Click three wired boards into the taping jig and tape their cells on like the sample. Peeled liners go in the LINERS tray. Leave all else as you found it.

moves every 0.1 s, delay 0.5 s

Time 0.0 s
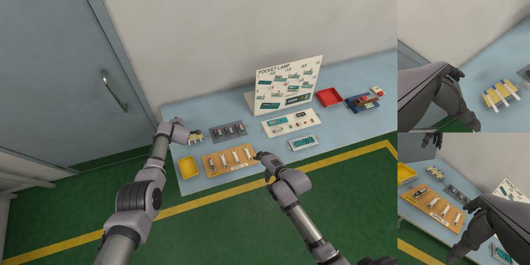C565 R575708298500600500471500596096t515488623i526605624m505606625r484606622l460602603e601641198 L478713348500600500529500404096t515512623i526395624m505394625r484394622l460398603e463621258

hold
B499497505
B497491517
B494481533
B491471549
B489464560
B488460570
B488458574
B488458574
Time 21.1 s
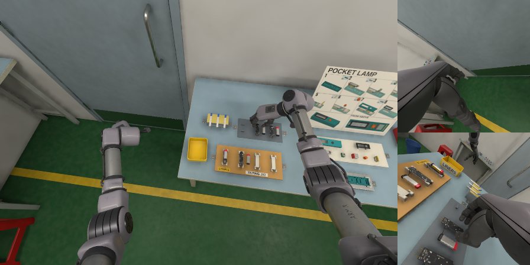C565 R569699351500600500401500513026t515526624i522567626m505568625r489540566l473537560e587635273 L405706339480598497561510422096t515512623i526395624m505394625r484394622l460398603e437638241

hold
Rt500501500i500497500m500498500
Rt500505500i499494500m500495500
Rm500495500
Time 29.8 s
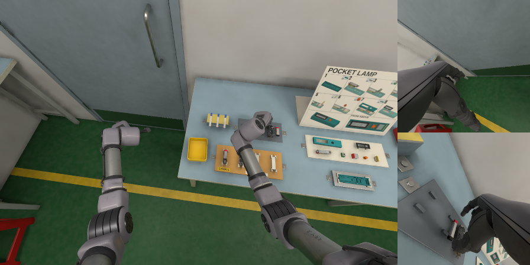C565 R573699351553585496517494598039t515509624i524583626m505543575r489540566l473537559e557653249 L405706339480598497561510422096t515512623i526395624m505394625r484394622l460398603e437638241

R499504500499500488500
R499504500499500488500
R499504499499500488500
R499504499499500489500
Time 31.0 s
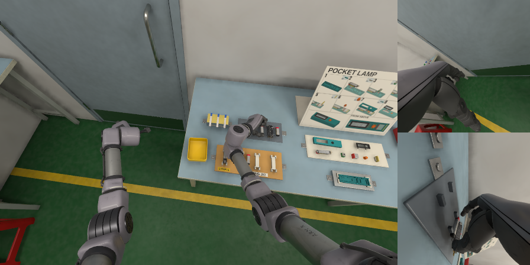C565 R574702350581559495514490598039t515509624i524583626m505543575r489540566l473537559e550651253 L405706339480598497561510422096t515512623i526395624m505394625r484394622l460398603e437638241

Rt500503500i500497500
Rt500505500i500496500
Ri500495500
Rt500503500i500495500
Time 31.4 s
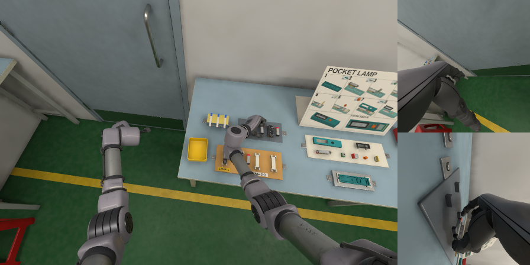C565 R574704350583556495513490599039t515509624i524583626m505543575r489540566l473537559e550650255 L405706339480598497561510422096t515512623i526395624m505394625r484394622l460398603e437638241

Rt500503500i500495500
Rt500503500i500495500
Rt500500501i500498499
Rt500504500i499495499m500500498r500500499l500500499
Rt501506499m500500497r500500497l500500497
Rt501507499i500495499m500500497
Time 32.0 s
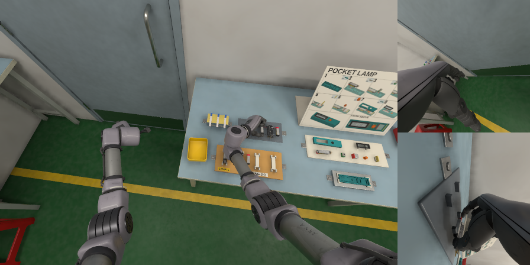C565 R574704350583556495513490599032t515514624i523578626m505543575r489540566l473537559e550650255 L405706339480598497561510422096t515512623i526395624m505394625r484394622l460398603e437638241

Ri500494499m500500497r500500497
Rm500500497r500500497l500500498
Rm500500497
R500499500501501500500m500500497r500501498l500501498
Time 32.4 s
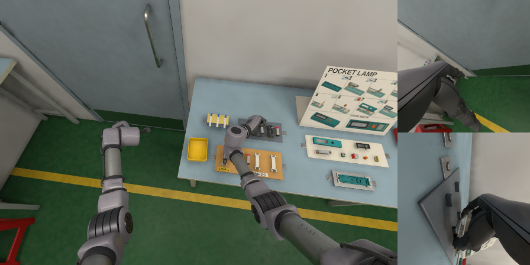C565 R574704350583556495513490599031t515513625i523575625m505543574r489540566l473537559e550650255 L405706339480598497561510422096t515512623i526395624m505394625r484394622l460398603e437638241

R500496500501503500500
R501492501500504500500
R501490501500504501500
R502487501501503503500
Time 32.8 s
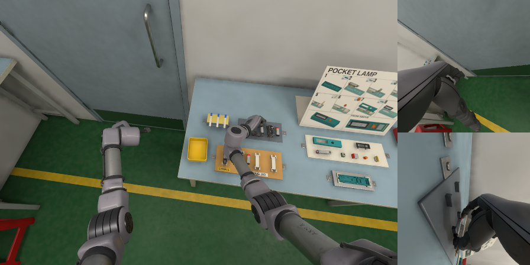C565 R574704350583556495513490599030t515515624i523575625m505544570r489540561l473537556e550650255 L405706339480598497561510422096t515512623i526395624m505394625r484394622l460398603e437638241

R504484499501502506500
R505484499501501509500
R504487499501500511500
R503489500502500513500
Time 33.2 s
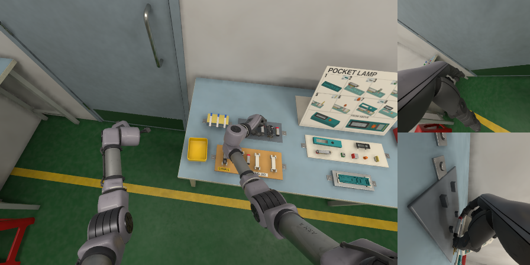C565 R574702350582556492517490598030t515515624i523575625m505544567r488541560l473538554e549650256 L405706339480598497561510422096t515512623i526395624m505394625r484394622l460398603e437638241

R503491500502500516500
R504490500502500518500
R504490500503500519500
R503490499503500519500
